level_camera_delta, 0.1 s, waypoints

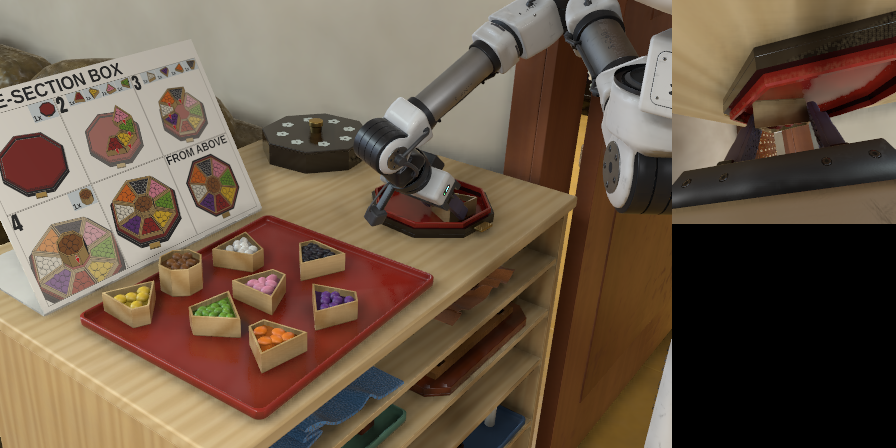R 185 599 1235, 50 67 54, -73 0 68, 57. Base. Camera 630, 1 46 89, 100 -1 0

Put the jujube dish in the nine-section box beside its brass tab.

R500500500500500500511 B500500500
